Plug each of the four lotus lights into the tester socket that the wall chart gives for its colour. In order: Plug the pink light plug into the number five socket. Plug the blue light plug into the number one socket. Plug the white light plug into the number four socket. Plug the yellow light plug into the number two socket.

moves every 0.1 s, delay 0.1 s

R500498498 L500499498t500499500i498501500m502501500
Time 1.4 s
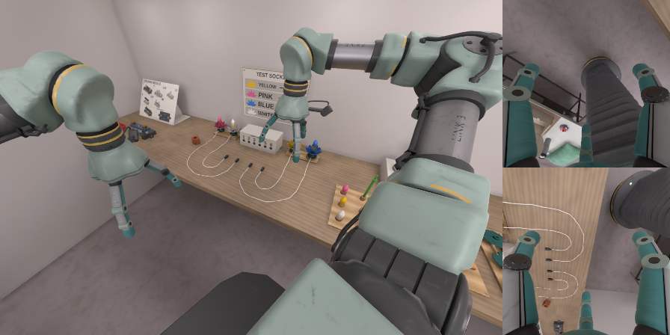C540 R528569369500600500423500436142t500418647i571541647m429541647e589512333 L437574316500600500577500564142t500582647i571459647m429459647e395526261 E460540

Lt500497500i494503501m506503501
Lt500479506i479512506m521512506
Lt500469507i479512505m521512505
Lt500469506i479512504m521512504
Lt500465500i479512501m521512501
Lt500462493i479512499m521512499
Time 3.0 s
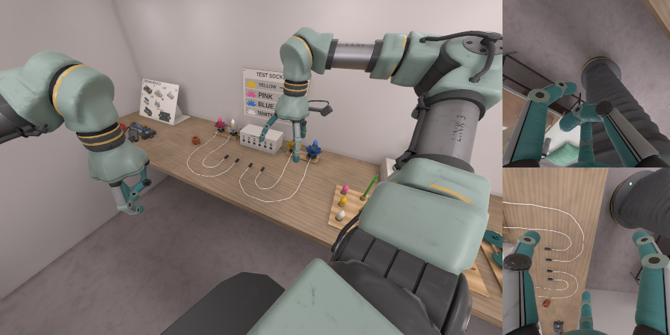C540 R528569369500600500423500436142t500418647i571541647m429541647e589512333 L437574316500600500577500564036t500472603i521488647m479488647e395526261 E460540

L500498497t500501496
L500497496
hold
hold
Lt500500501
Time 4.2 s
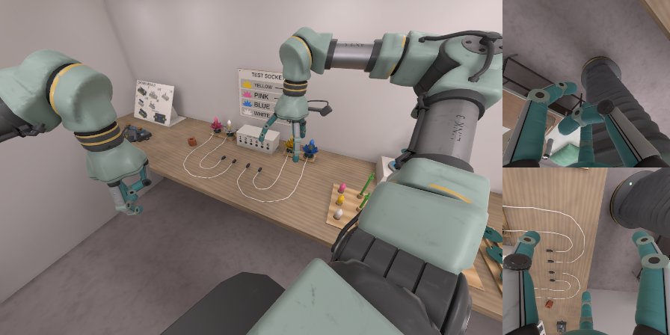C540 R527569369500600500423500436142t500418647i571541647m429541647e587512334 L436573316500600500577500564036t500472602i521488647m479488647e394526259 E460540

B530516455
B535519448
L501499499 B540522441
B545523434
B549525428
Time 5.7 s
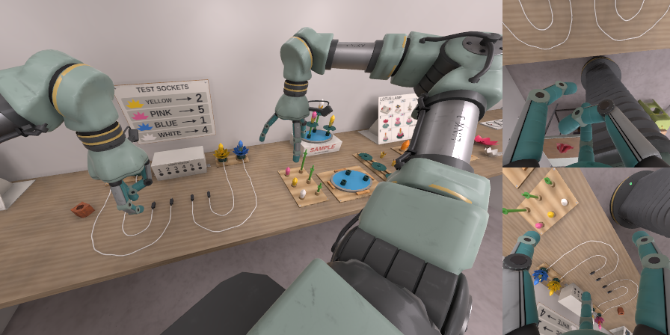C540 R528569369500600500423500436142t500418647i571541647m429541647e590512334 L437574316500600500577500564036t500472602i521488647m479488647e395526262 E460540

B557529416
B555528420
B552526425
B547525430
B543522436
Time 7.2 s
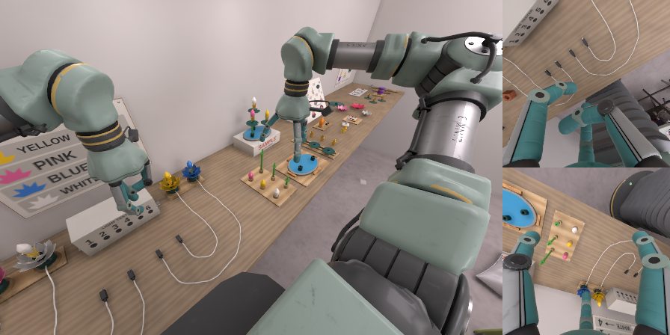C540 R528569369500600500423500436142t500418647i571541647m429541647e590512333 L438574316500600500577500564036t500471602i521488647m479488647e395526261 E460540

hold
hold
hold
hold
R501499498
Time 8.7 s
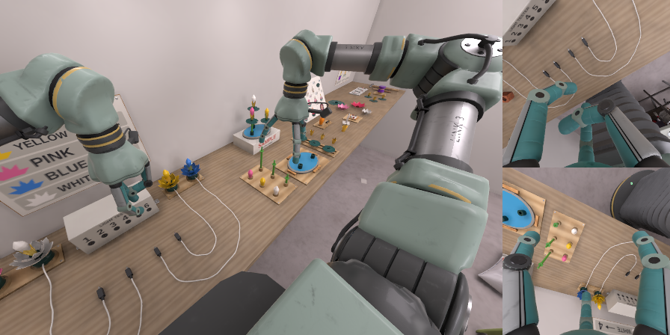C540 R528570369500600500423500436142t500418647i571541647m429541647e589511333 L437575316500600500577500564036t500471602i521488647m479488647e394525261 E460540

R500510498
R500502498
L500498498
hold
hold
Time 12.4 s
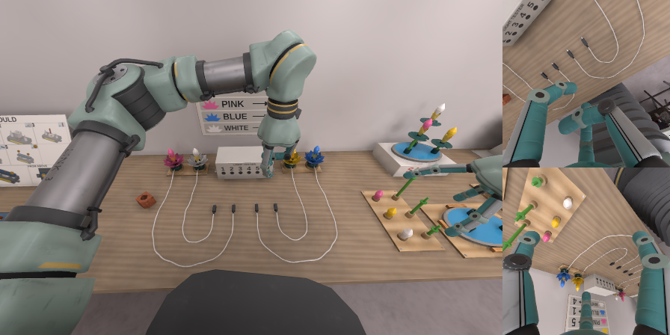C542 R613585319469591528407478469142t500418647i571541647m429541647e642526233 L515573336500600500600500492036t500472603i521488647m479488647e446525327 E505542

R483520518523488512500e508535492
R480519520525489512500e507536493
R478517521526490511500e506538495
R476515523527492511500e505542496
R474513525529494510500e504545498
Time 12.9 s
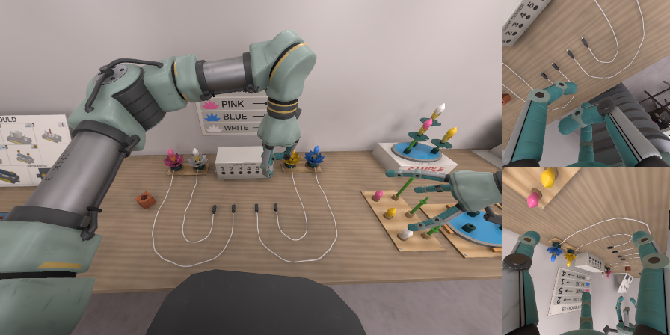C542 R605592328451573548417478449142t500418647i571541647m429541647e645541230 L515573336500600500600500492036t500471602i521488647m479488647e446525327 E505542

R473511527530496510500
R472509527530498508500
R472507528530501507500e498548508
R472506528529504506500e496548510
R472506529528506505500e494548514
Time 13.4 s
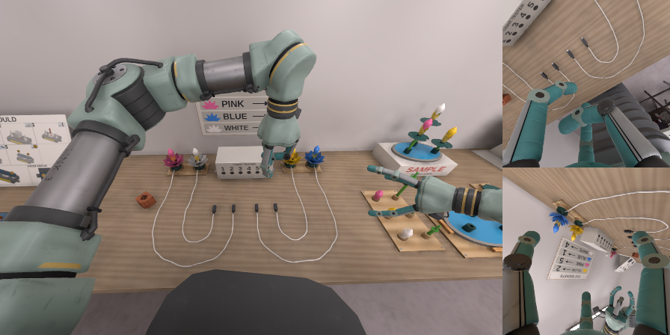C542 R592595343443536574420494441142t500418647i571541647m429541647e645560232 L515573336500600500600500492036t500471602i521488647m479488647e446525327 E505542

R472506528526508504500e491549518
R472508528523510502500
R472509526521512500500e487544525
R470510524518513498500e485541528
R469512522515514495500e483539530
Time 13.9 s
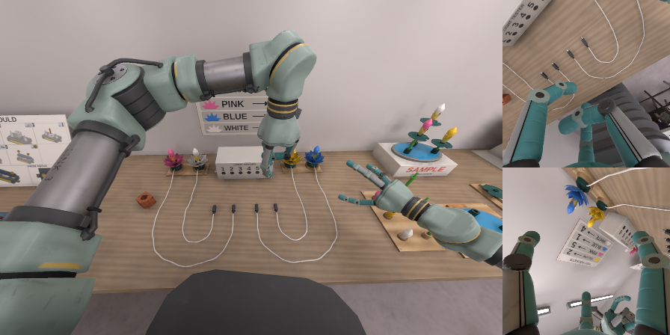C542 R581599355455509589412510454142t500418647i571541647m429541647e641578240 L515573336500600500600500492036t500472603i521488647m479488647e446525327 E505542

R467514520512514493500e481536533
R466517517509514491500
R464518514506513489500
R462519510504512486500e477526537
R461519507502511484500e476521539
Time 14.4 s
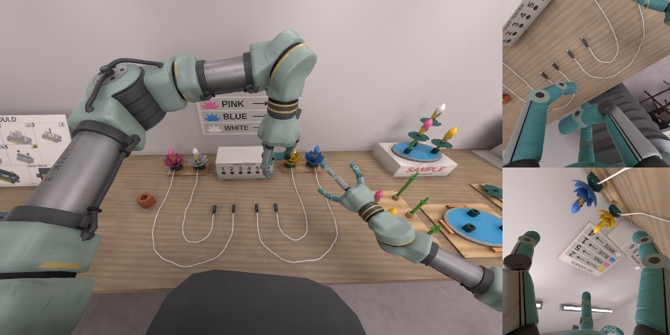C542 R569606361471503596408526471142t500418647i571541647m429541647e632592254 L515573336500600500600500492036t500471602i521488647m479488647e446525327 E505542

R460519503500510481500e474518540
R460518500499508480500e474515539
R460516497498507477500e473512539
R461515495498505476500e473509538
R462513493498504475500e473506537
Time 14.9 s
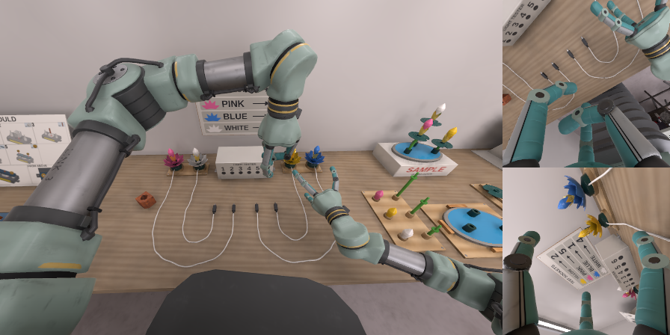C542 R551615362486511598419556482142t500418647i571541647m429541647e622599270 L516573336500600500600500492036t500471602i521488647m479488647e447525327 E505542

R464511491498502474500e473504535
R467508489498501473500e474501533
R469506488498500472500e475499532
R472504487499499473500e476497530
R474502487500499473500e477496528
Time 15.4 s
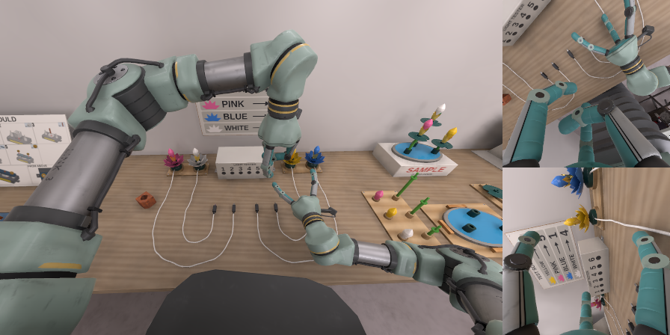C542 R539619358492517598443580481142t500418647i571541647m429541647e611600283 L516573336500600500600500492036t500472603i521488647m479488647e447525327 E505542

R477500488500498474500e478496525
R480498489501498475500e479495523
R482497489501498477500e481494521
R484497490502498479500e483494519
R486496491502498481500e484493517
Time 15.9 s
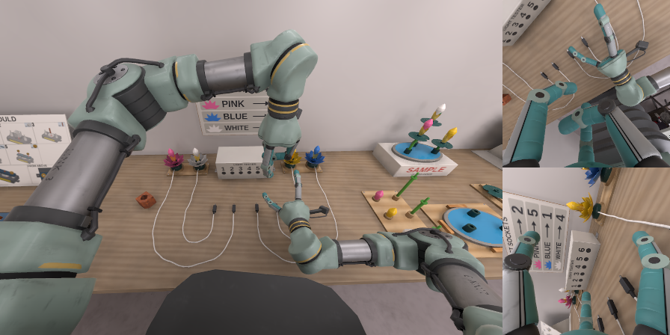C542 R530619353496518598479596482142t500418647i571541647m429541647e603598292 L516573336500600500600500492036t500472603i521488647m479488647e447525327 E505542

R488496492502498483500e487494514
R490496493502498485500e489494512
R492496494502498488500e491495510
R494496495501499491500e493496508
R496497496501499494500
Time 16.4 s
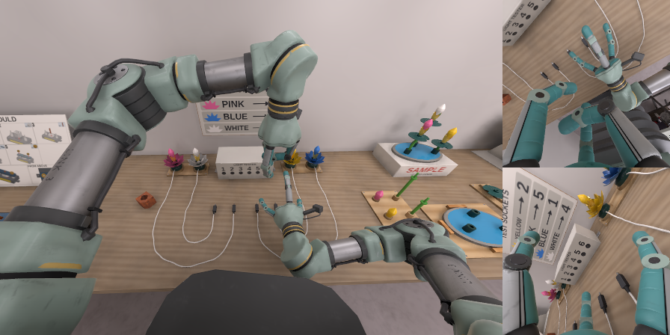C542 R527617350496516599498599484142t500418647i571541647m429541647e598596297 L516573336500600500600500492036t500471602i521488647m479488647e447525327 E505542

hold
R498498498501500498500
R499498499500500499500
hold
hold
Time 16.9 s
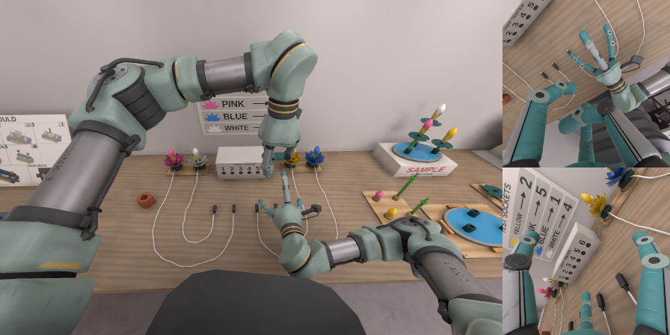C542 R527617350496516599501599484142t500418647i571541647m429541647e597596297 L516573336500600500600500492036t500471602i521488647m479488647e447525327 E505542

hold
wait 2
R499498498
R499497498
hold
hold
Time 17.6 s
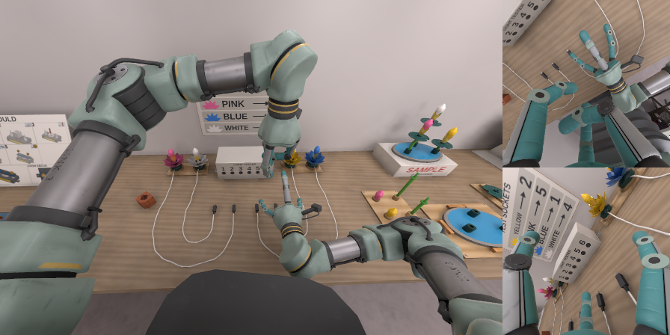C542 R527617350496516599501599484142t500418647i571541647m429541647e597596297 L516573336500600500600500492036t500472603i521488647m479488647e447525327 E505542

hold
L495506503500506500500
L491515509501513499500
L482530516501524499500
L475542521502533499500
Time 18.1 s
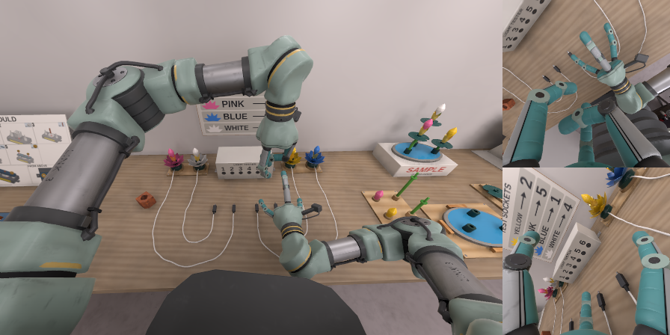C542 R527617350496516599500599484142t500418647i571541647m429541647e597596297 L513577339501600501598499480036t500472603i521487647m479488647e444527328 E505542

L468554524502542499500
L463561524503547500500
L460565520503550500500
L459566515503551501500
L460564509503549502500e466536497
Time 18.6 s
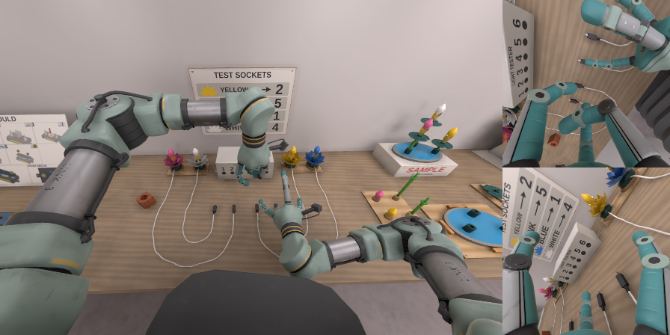C542 R527617350496516599501599484142t500418647i571541647m429541647e597596297 L499603348502600503564501423036t500471602i521487647m479487647e430540328 E505542

L462560505503546503500
L466551501502540503500
L471542499501533503500
L478530498501525502500
L485521497501518502500
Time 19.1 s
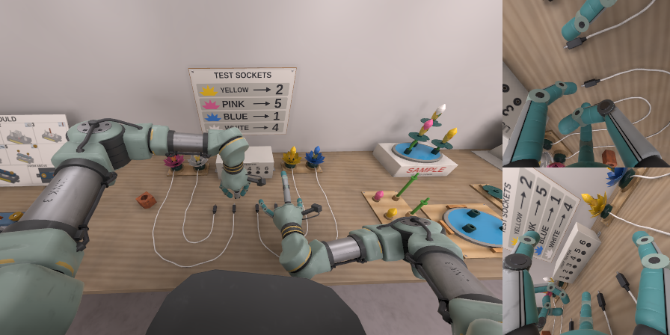C542 R527617350496516599501599484142t500418647i571541647m429541647e598596297 L484626350500600505510505401036t500471602i521487647m479487647e419551326 E505542

L492511497
hold
L499500499500501500500
L500499499
hold
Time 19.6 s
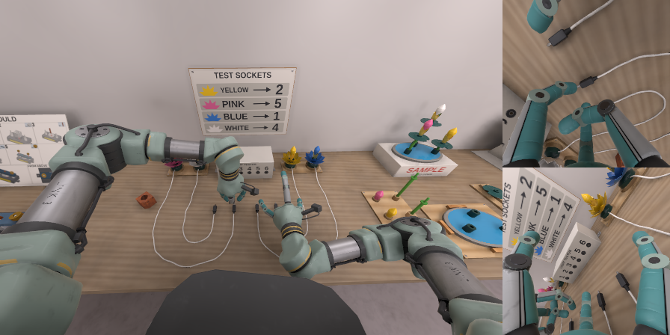C542 R527617350496516599501599484142t500418647i571541647m429541647e598596297 L483628350500600505504505400036t500471602i521487647m479487647e418552326 E505542

hold
hold
L501498499
hold
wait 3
Rt500504500i497498500m503498500 L501505499
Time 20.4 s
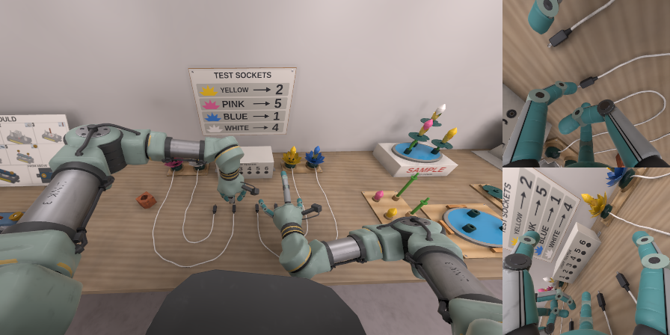C542 R527617350496516599501599484142t500418647i571541647m429541647e597596297 L483628350500600505504505400036t500472602i521487647m479487647e418552326 E505542

Rt500512500i490494500m510494500 L501511498
Ri490494500m510494500 L501519498
Rt500510499i491495499m509495499 L500521498
Rt500506500i491495500m509495500 L500519499
Rt500505500i490494500m510494500 L500514498
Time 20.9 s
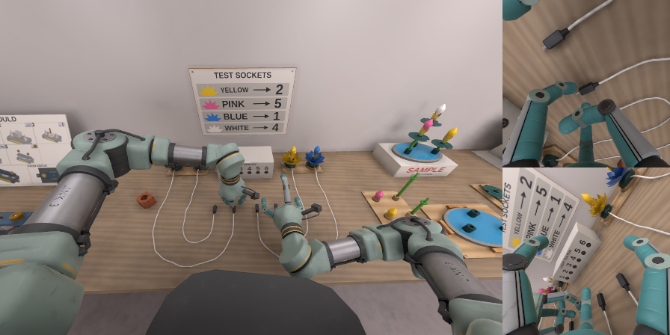C542 R527617350496516599501599484114t500434647i556532647m444532647e597596297 L483636349500600505504505400036t500472603i521487647m479487647e419556326 E505542

Rt500505500i490494500m510494500 L500507499
Rt500506500i490494500m510494500
Rt500508500i490494500m510494500
Rt500508500i490494500m510494500
Rt500509500i490494500m510494500
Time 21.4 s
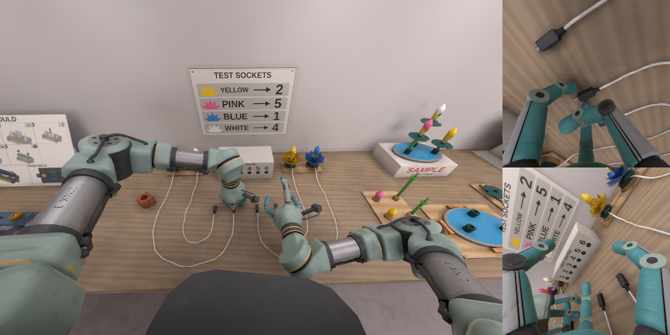C542 R527617350496516599501599484083t500444647i541523647m459523647e597596297 L484637349500600505504505400036t500471602i521487647m479487647e419558326 E505542

Rt500509500i490494500m510494500
Rt500509500i489494500m511494500
Rt500511500i489494500m511494500
Rt500512500i495497500m505497500 Li491506501m509506501
Rt500512500i495497500m505497500 Li490506500m510506500
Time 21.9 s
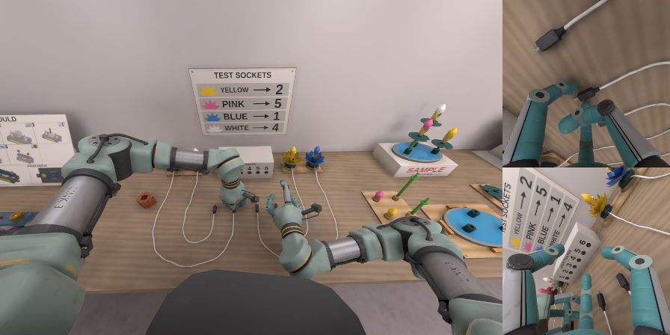C542 R527617350496516599501599484052t500461647i528516647m472516647e597596297 L484637349500600505504505400031t500471602i518490648m482490648e419558326 E505542

Rt500512500 Li489506499m511506499
Rt500504499i492496498m508496498 Li488507496m512507496
Rt500513495i480489491m520489491 Li486507495m514508495
Rt500503499i496498499m504498499 Li485507494m515507494
Rt500510498i492495497m508495497 Li486504495m514503495
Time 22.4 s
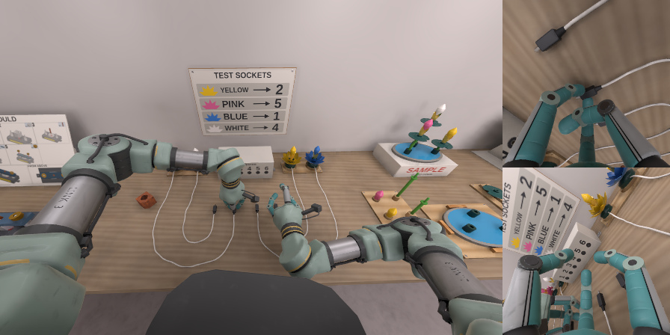C542 R527617350496516599501599484022t500475644i514508642m486508642e597596297 L483637349500600505504505400019t500472603i512497647m488498647e419558326 E505542

Rt500497503i511506505m489506505 Li486502495
Ri509505503m491505503 Lm514500495
Lt500500498
hold
hold
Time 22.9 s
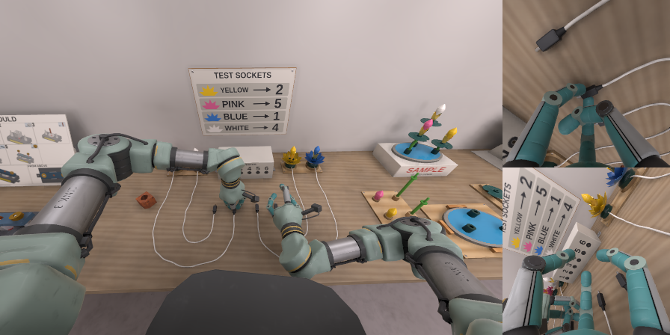C542 R527617350496516599501599484039t500472647i524514646m476514646e597596297 L484637349500600505504505400019t500472601i512497648m488497648e419558326 E505542

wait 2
L500494500500500498500
L500488501500500494500
L501479504500500489500
L501474506500500484500
L502476509500500480500
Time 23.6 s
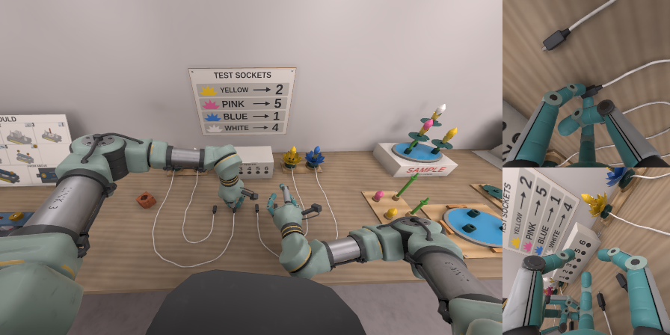C542 R527617350496516599501599484040t500472647i524514646m476514646e597596297 L484632351510599505504505400019t500472601i512497648m488497648e414557324 E505542

R498499498 L503482511500499478500
R493498499 L504488513499499478500
R485497499 L504492514500499478500
R471494500 L504494514500500478500
R458493499 L504495513500500478500
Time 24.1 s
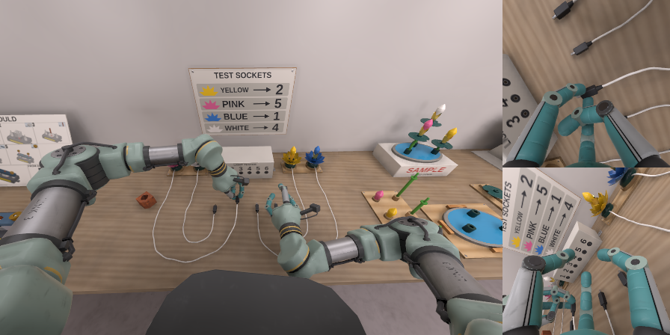C542 R523616350496516599501599484040t500472647i524514646m476514646e594598298 L487627356540591505506503400019t500472601i512497648m488497648e402564318 E505542

R446494500e446517513 L505495513500500478500
R441498502501501500500e440516513 L504495514500500478500
R443506505 L505495514500499478500
R449511506 L505495514500499479500
R463513506 L505495511500499482500
